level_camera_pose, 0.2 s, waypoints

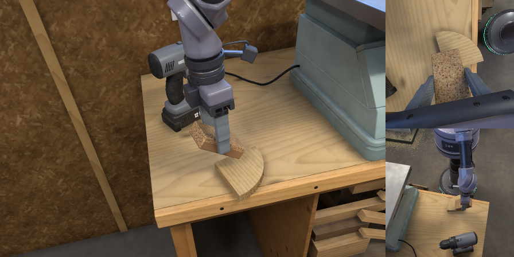R 3 404 493, 5 100 2, 36 0 -93, 61. Camera 508, -7 60 79, 99 11 0
R501601373505600502536500407061

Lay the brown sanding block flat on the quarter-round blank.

R504603372521598508536500407051
